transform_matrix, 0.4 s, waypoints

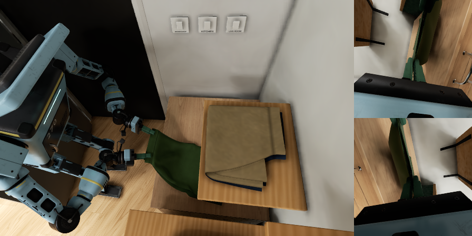R 493 -51 768, 94 22 -26, 27 -1 96, 5. L 492 82 770, 92 -29 -26, -27 1 -96, 4. Base. Camera 795 -425 1817, -15 50 -86, 99 11 -10
right matrix: -0.211 0.273 0.939 0.493 0.975 -0.011 0.222 -0.051 0.071 0.962 -0.264 0.768; gripper: 0.005
left matrix: -0.286 -0.268 0.920 0.492 -0.956 0.013 -0.293 0.082 0.067 -0.963 -0.260 0.770; gripper: 0.004
base: 0.000 0.000 0.000

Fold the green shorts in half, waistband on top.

right matrix: -0.210 0.273 0.939 0.493 0.975 -0.009 0.221 -0.050 0.069 0.962 -0.264 0.769; gripper: 0.000
left matrix: -0.285 -0.266 0.921 0.492 -0.956 0.013 -0.292 0.082 0.066 -0.964 -0.258 0.770; gripper: 0.000
